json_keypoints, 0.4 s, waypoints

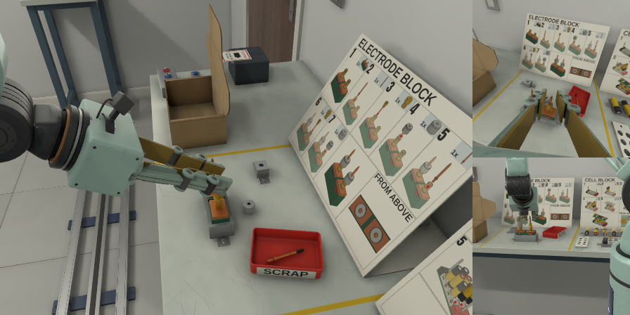R 544 -468 129, 15 -81 -57, -98 -18 0, 28. Camera 41 -412 574, 77 -15 -62, -20 -98 -1
{"arm": {"points": [525.8, -370.9, 197.1, 567.1, -463.5, 128.7, 520.2, -472.2, 128.8]}}

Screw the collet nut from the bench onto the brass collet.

{"arm": {"points": [535.1, -410.0, 230.8, 579.4, -481.5, 139.9, 518.8, -492.6, 139.9]}}
